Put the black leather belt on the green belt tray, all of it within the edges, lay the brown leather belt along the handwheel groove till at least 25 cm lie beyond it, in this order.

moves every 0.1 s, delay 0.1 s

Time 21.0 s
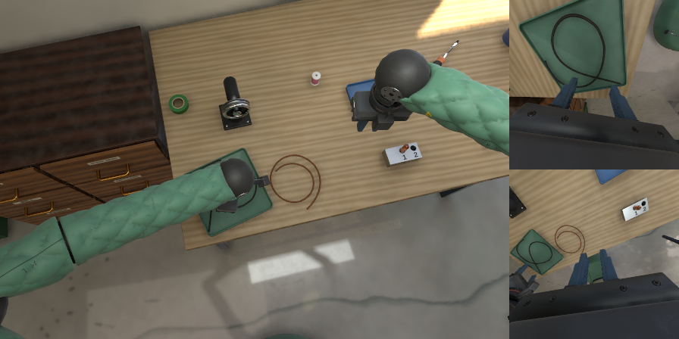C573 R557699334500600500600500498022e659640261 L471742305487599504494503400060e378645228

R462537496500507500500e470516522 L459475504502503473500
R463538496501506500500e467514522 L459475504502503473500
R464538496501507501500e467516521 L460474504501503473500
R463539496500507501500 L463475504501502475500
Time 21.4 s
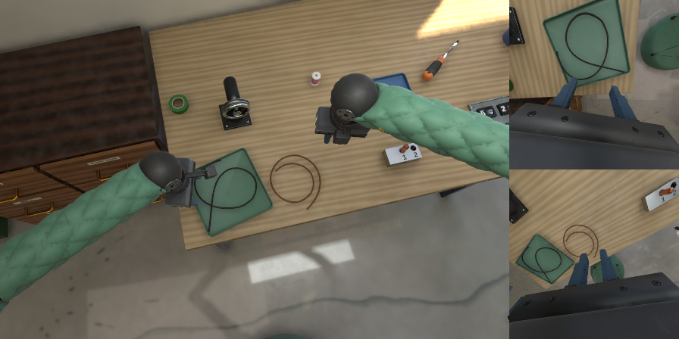C573 R541716332501600500599499488022e648645269 L454732307526596506493508401060e357656206

R464538497500507501500 L469478503501502479500
R464538497500507500500 L478483502501501485500
R465539497501507500500 L487489501501501490500e495511493
R466537497501506500500 L496494500501501495500e500505501
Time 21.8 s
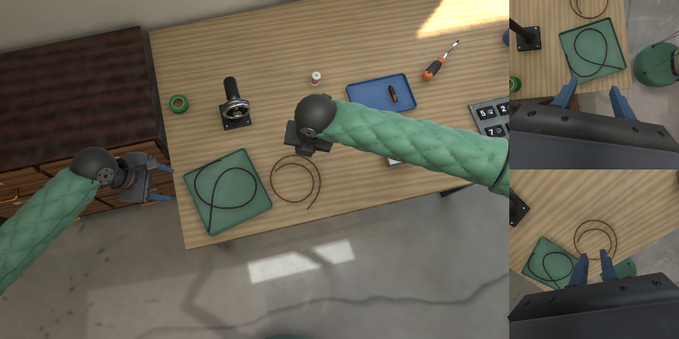C573 R525732331501600500597499477022e635652276 L441724309551586507493512401060e349662195

R466539497500506501500 L500497499500500498500
R471538497500505501500
R478536497501504501500
R485534497501503500500 L501497499
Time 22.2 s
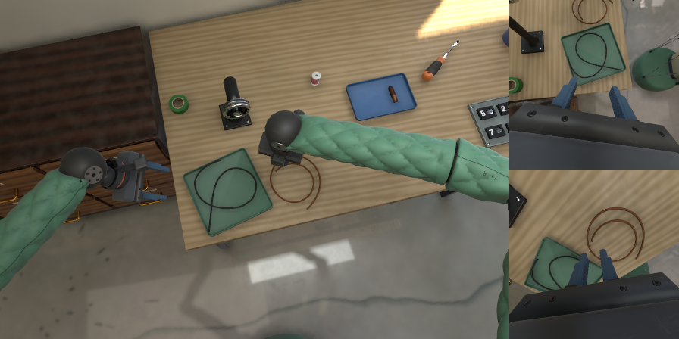C573 R512749330500600500595499470022e623660281 L440723309554584507493512401060e349663194

R493528499e480518506
R498521498
R500512499
R501505499
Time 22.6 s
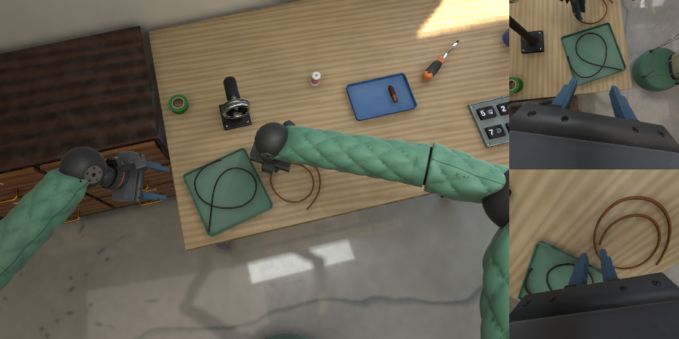C573 R508761330501600500595499468022e619665282 L440723309554584507493512401060e349663194

hold
L501499499
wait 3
R502498499 L502498499
R503497498 L504498499
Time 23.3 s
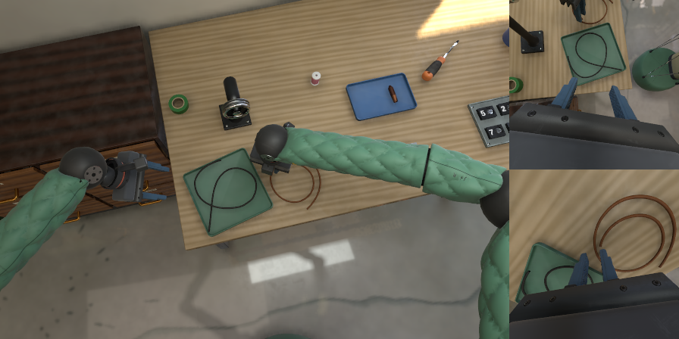C573 R508762330501600500595500468022e619665282 L440723309554584507493512401060e349663194

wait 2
L501498499
hold
R501499499
R501501498500499501500
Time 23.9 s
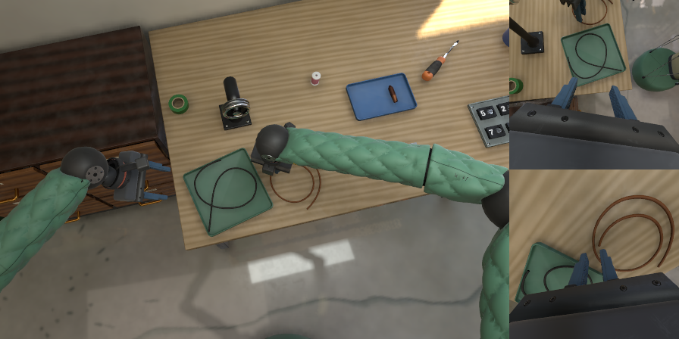C573 R509761330501600500595500468022e620665282 L441723309554584507493512401060e349663195

R501503497500497501500
R501504497500496500500
R500504497500496500500
R500504496500496500500
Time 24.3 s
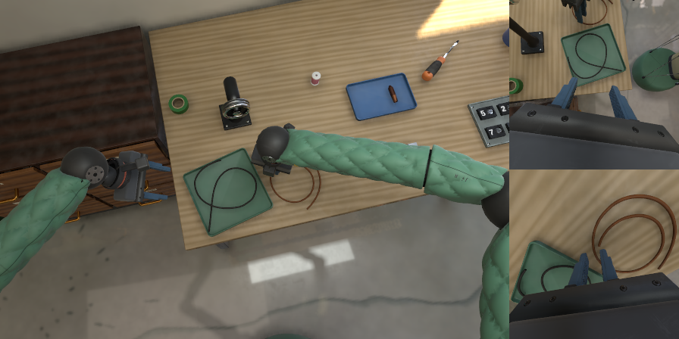C573 R509763329500600500596500472022e620666282 L441723309554584507493512401060e349663195

R501504496500496500500
R501503497500496500500
R501503497500496501500
R500504497500496501500
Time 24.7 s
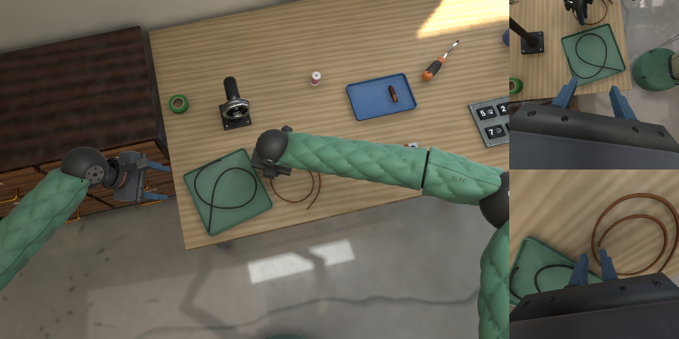C573 R509765328500600500597500478022e620667282 L441723309554584507493512401060e349663195

R501504498
R501504499
R501504499
R501504499
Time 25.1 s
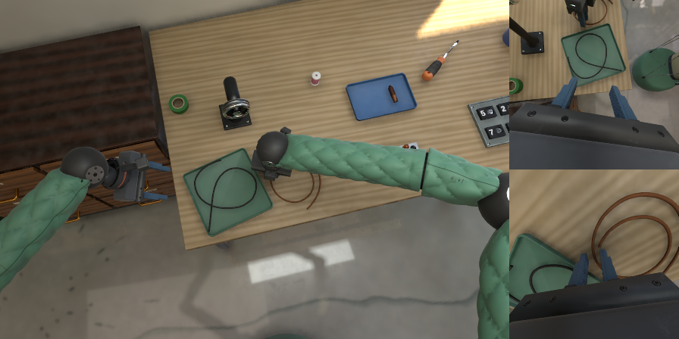C573 R509768327499600500598501480022e620669282 L441723309554584507493512401060e349663195

R501504499
hold
R501498499
hold
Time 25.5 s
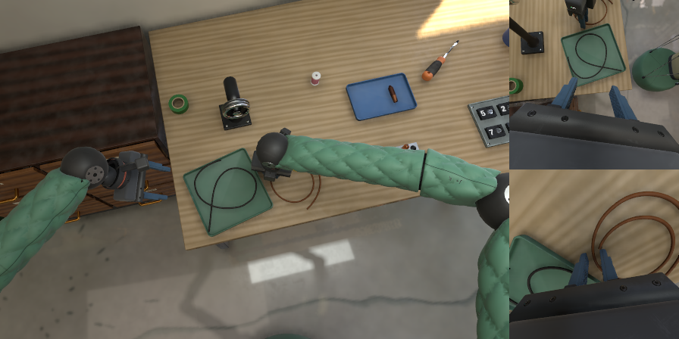C573 R509769327500600500598500480022e620669282 L441723309554584507493512401060e349663195

hold
hold
hold
hold
R501499499500500500478
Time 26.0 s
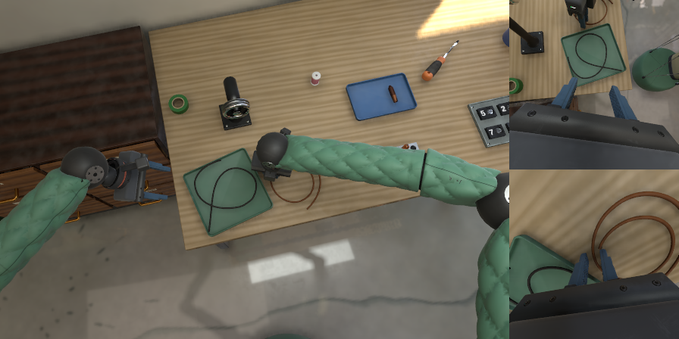C573 R509768327499600500598500480022e620669282 L441723309554584507493512401060e349663195

hold
hold
hold
hold
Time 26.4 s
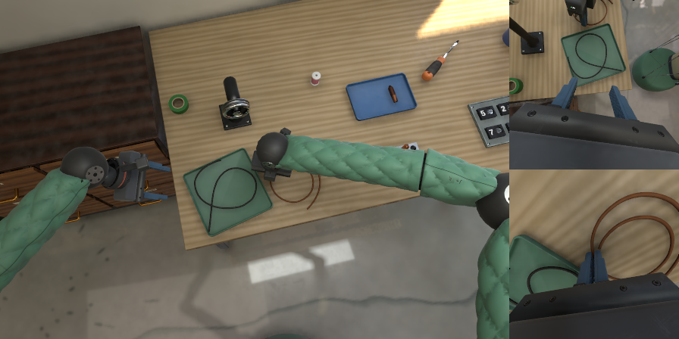C573 R509769327500600500598500480004e620669282 L441723309554584507493512401060e349663195

hold
R501493499500501500500
R501487499500503500500
R502478499500506500500
R502470499500509500500
R502461499500512500500
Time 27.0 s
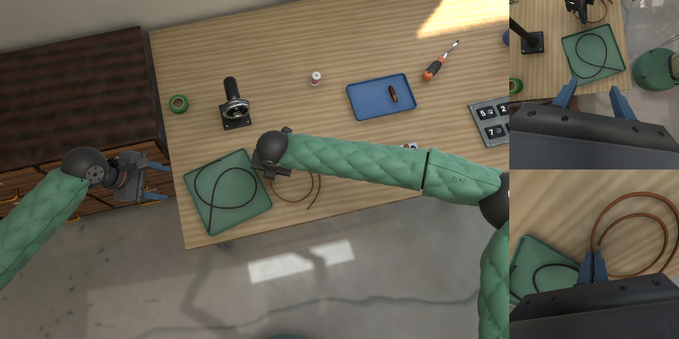C573 R509763327500600500597500474004e621665281 L441723309554584507493512401060e349663195

R502455499500513500500
R502452499500514500500e498479499
R502451499500515500500e496477499
R502451499500515500500
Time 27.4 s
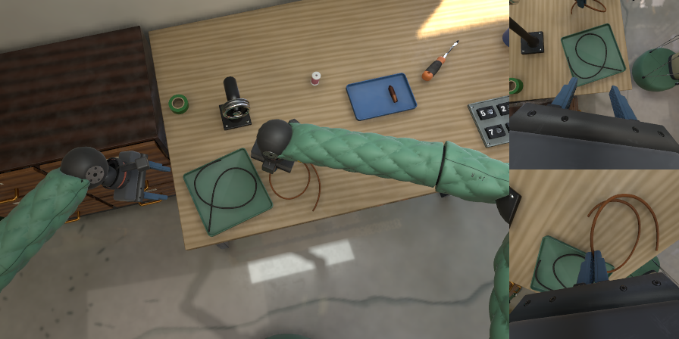C573 R509744327500600500590500456004e624655280 L441723309554584507493512401060e349663195

R503450499500515500500
R502448499500515500500
R502446499500516500500
R501446499499517500500e493476497
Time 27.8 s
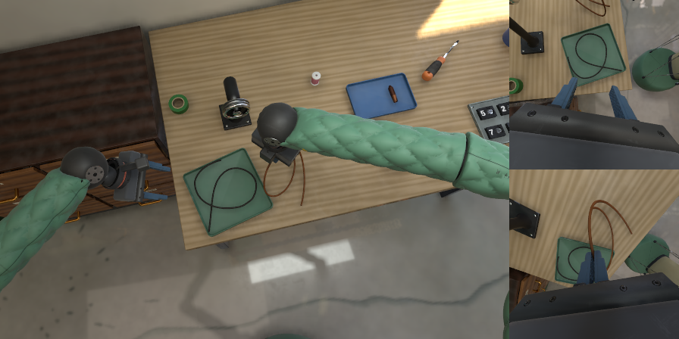C573 R510723327500600500578500437004e626645278 L441723309554584507493512401060e349663195

R501443500499518500500e492473496
R498444501500518499500
R495449503500518500500
R487459509500518500500
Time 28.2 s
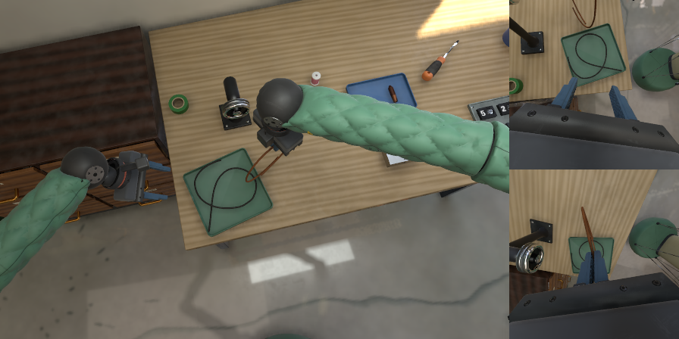C573 R509701328500600500559500419004e624632275 L441723309554584507493512401060e349663195

R480469515500518500500
R470481523500518500500
R466492529501517500500
R467503534501514500500e444509512
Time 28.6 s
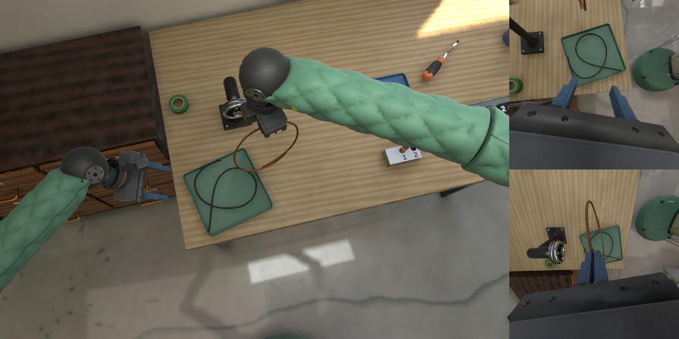C573 R499690336500600499535499406004e609629277 L441723309554584507493512401060e349663195

R473511536501510500500e447515511
R480518537501506500500e451521510
R487524536501503500500
R493525530
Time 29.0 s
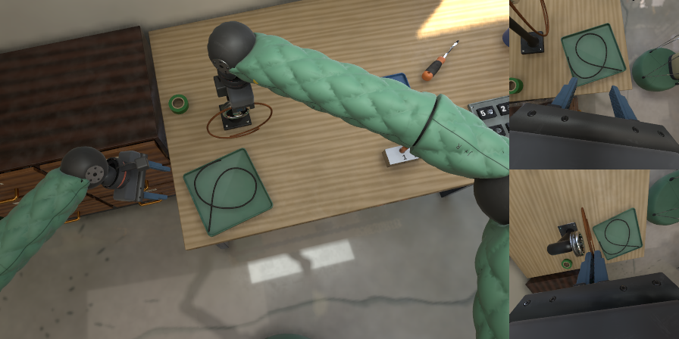C573 R487695351500600499523499403004e592634280 L441723309554584507493512401060e349663195

R497522523
R499516514
R500509506
R501504501
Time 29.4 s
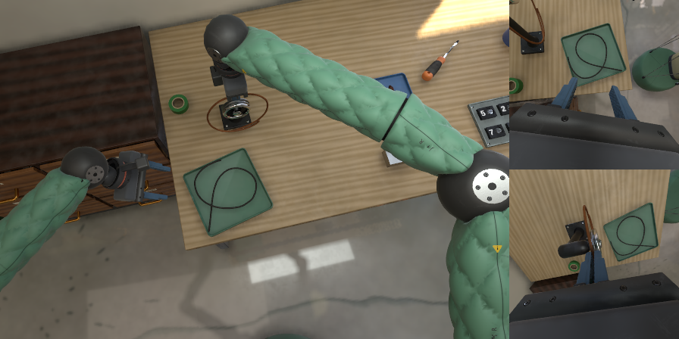C573 R485704360500600499522499403004e587640282 L441723309554584507493512401060e349663195

hold
hold
hold
hold
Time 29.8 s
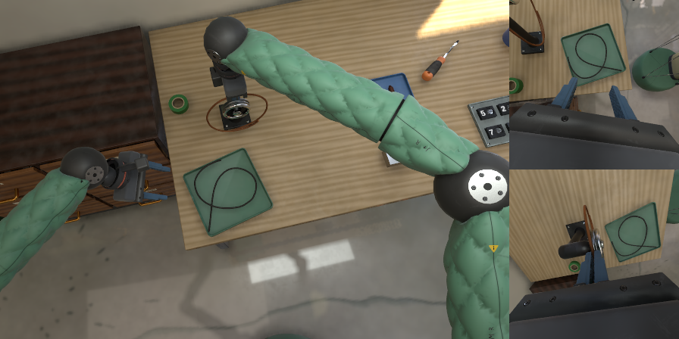C573 R485705360500600500522500403004e586640282 L441723309554584507493512401060e349663195

hold
hold
hold
hold
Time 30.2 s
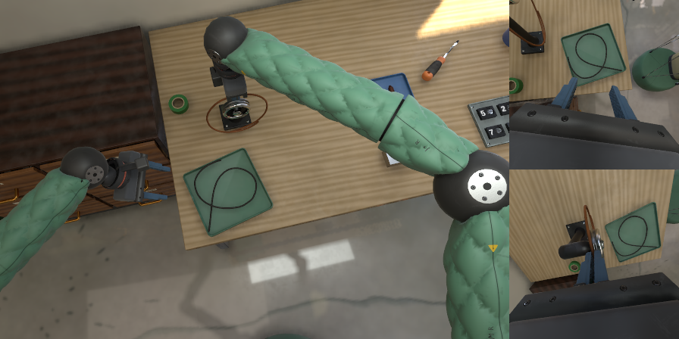C573 R485705360500600500522500403004e586640282 L441723309554584507493512401060e349663195

hold
R502500499
R504502499
R506504499500500501500
